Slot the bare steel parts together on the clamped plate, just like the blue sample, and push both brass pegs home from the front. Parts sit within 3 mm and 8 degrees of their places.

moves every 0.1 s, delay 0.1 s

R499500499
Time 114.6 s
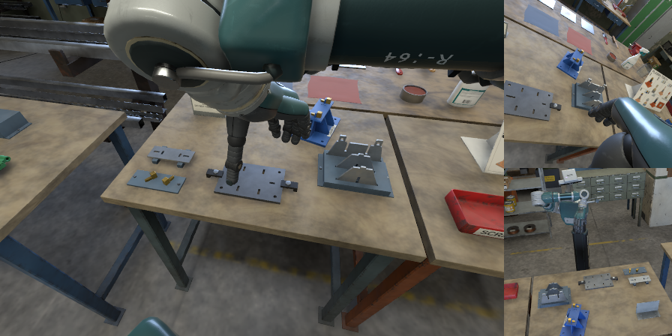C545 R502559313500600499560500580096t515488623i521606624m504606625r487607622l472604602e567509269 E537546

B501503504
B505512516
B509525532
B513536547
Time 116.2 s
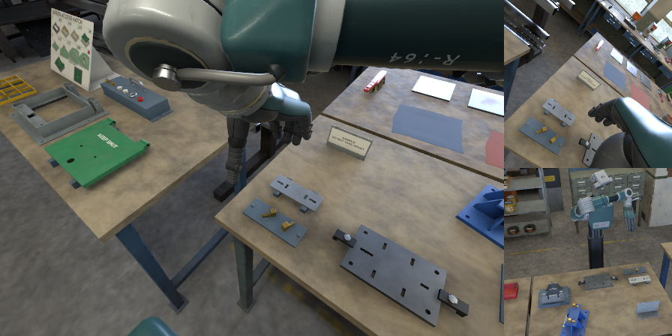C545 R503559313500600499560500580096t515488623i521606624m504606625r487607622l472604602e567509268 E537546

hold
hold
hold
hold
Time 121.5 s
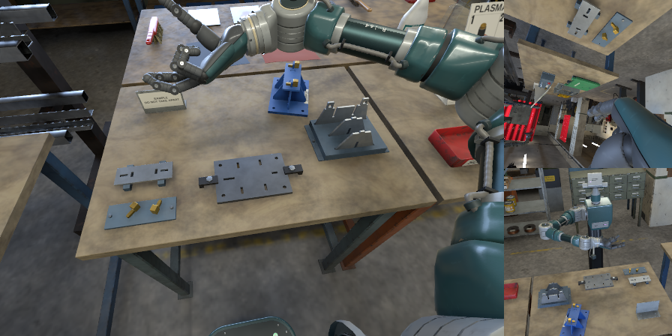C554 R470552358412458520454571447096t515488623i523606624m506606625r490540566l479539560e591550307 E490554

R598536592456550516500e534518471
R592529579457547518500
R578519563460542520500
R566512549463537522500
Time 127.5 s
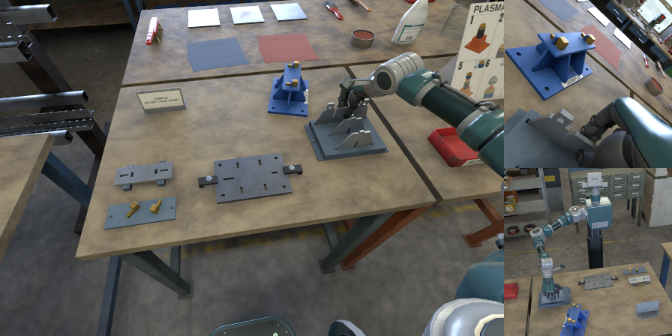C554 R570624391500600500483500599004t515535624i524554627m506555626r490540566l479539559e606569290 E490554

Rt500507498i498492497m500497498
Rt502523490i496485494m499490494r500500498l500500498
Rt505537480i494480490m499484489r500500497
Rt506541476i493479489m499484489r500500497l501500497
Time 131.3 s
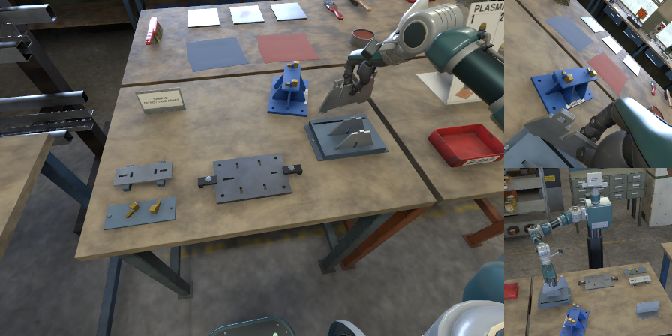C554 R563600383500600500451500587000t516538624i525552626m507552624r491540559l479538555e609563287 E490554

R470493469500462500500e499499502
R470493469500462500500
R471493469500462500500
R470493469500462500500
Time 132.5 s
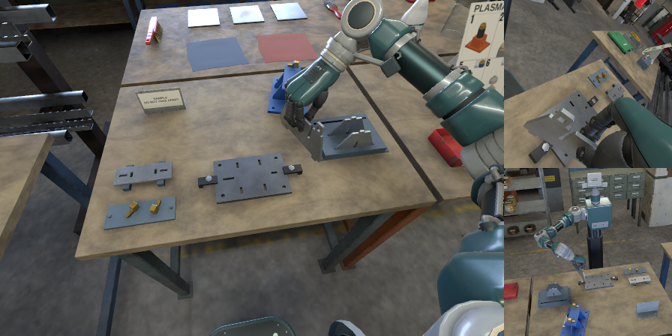C554 R524600349498600500420499440000t516538624i525552626m507552624r491540559l479538555e590568306 E490554

R465512484501463499500
R465512484501463500500e463496522
R466512484500463500500e464484521
R468513485500465500500e464481519
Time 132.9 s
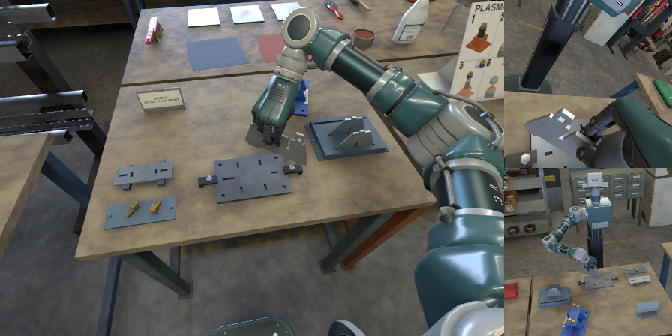C554 R510606343498600500464499407000t516538624i525552626m507552624r491540559l479538555e574567315 E490554

R473515487501470500500e468483515
R481517490501475500500e474484511
R490518494501482500500e483490506
R496517497500489500500e489499503
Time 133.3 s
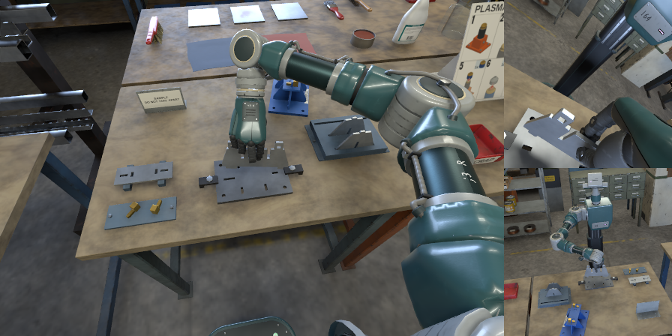C554 R501614338499600500506500400000t516538624i525552626m507552624r491540559l479538555e563561320 E490554

R499513499500494500500e492505502
R499508499500496500500e495504501
hold
hold
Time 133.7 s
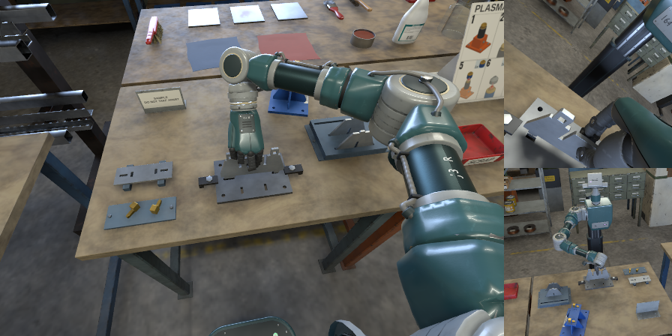C554 R500620338498600499516499401000t516538624i525552626m507552624r491540559l479538555e561562321 E490554

hold
R499499500
R498501501500500499500
R497503501
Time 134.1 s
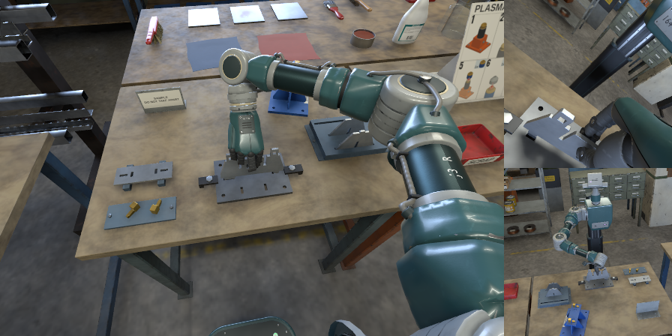C554 R500620339499600499515499401000t516538624i525552626m507552624r491540559l479538555e560562321 E490554

R497503500
R499502499
R500502499
R500503499
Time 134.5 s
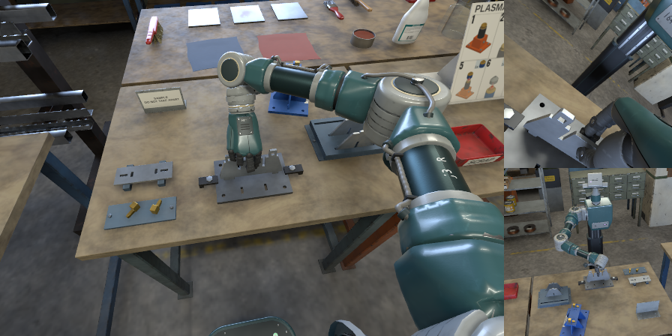C554 R500622339499600499516499401000t516538624i525552626m507552624r491540559l479538555e559563321 E490554

R499504499
R499503499
R499502499
hold
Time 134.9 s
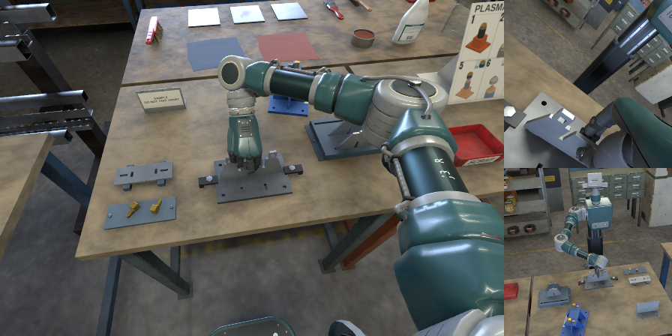C554 R500624339499600499516499401000t516538624i525552626m507552624r491540559l479538554e559564321 E490554

hold
Rt502521491i496488495m498492495
R499501499t500499500i500499500m500499500
R499496498i500501500m500501500
R499488498t500499500i500501500m501501500
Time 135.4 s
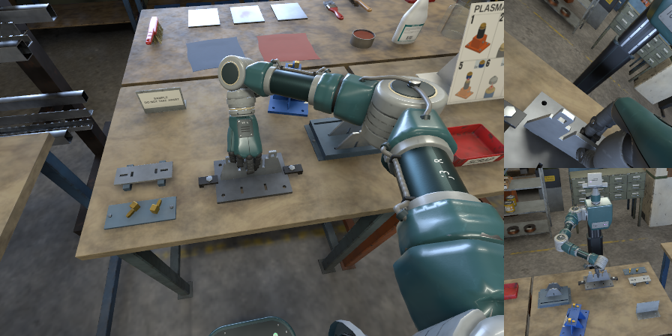C554 R499624339499600499516499401004t516535624i525553627m507554625r491540559l479538554e559564321 E490554

R500476499t500499500i500505501m500502500e502485501
R501467499500502500500t500499499i500505500m500503500e504473501
R506466500499508500500t500493499i501513499m500508500r500500502l500500501e510476499
R513472502499514500500t500491500i500516498m500511500r500500503l500500502e518485496
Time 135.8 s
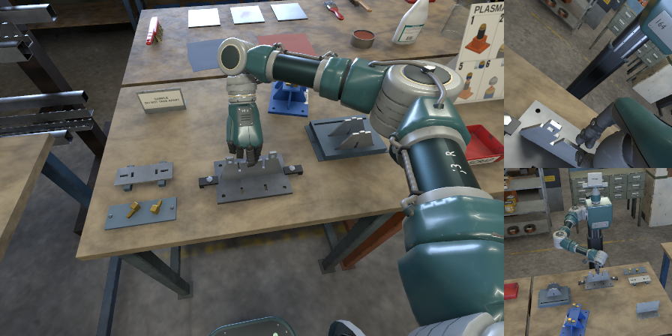C554 R501612340499600499510499401010t516532623i524557627m507558624r491540559l479538555e562556321 E490554

R521482506498522501500t500494501i500511498m499509501r500499503l500501504e527494492
R527490508498530501500m499505501r500500502e536500487
R532495509498535501500r500500502l500501503
R533497509498537501500r500500502
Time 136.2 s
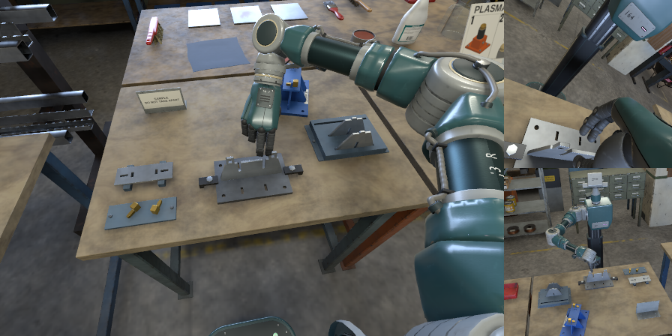C554 R512607343497600497469497405026t516526624i524568625m507567625r491539563l479539559e577555315 E490554

R533498509497537502500t499500500m500501500
R533498509498536502500r500500502
R533497509498536502500
R533498508498537502500r499501501
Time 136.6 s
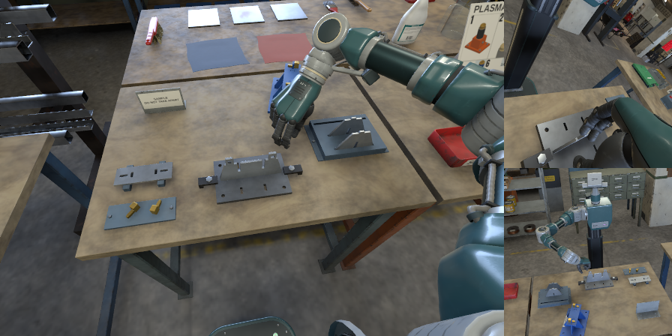C554 R526606348493600496424492436027t515526624i524568625m507567625r491539565l479539560e595556304 E490554

R533498509498537501500r499501501e534498467
R533498509498536501500e530497467
R534499509497536501500e527497467
R535501509496536501500
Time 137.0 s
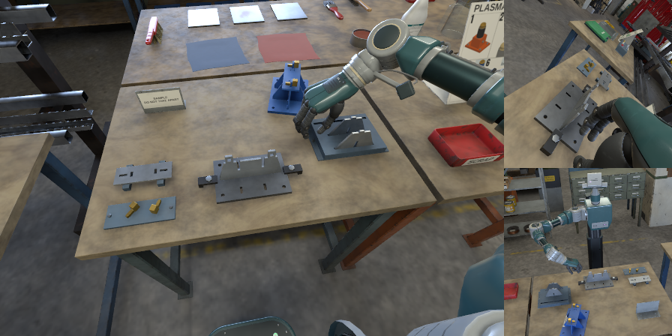C554 R541605353490599497401490486027t515526624i524568625m507568625r490540566l479539560e608555289 E490554

R535502510496536501500
R535503510496537501500
R535503509495537501500
R535502509495536501500
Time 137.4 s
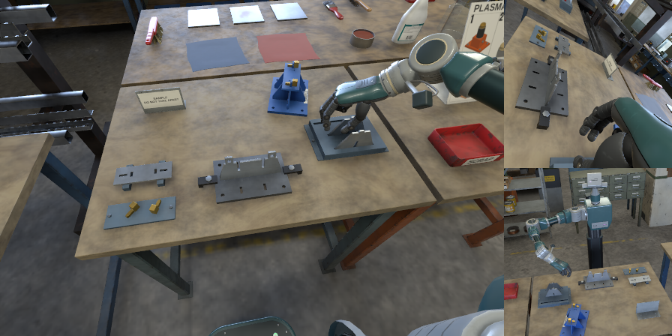C554 R556607357487599496410490541027t515526624i524568625m507568625r490540566l479539560e616555276 E490554

R535502510495536501500
R535503510495536501500
R534504509495536501500
R532505508495535501500
